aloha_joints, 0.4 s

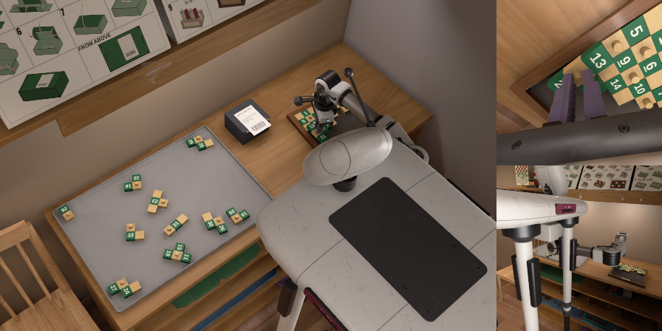R joints 102 95 -85 106 -84 93 -58, 560 -365 76, 0 1 -100, 89 -46 0, 11. Torso joints 562. Base. Camera -222 616 1593, 44 -37 -82, -62 -78 3
[1.782, 1.651, -1.485, 1.851, -1.464, 1.631, -1.018, 0.10, 0.562, 0.000, 0.000, 0.000]

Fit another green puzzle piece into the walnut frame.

[1.782, 1.648, -1.496, 1.851, -1.477, 1.625, -1.015, 0.00, 0.562, 0.000, 0.000, 0.000]
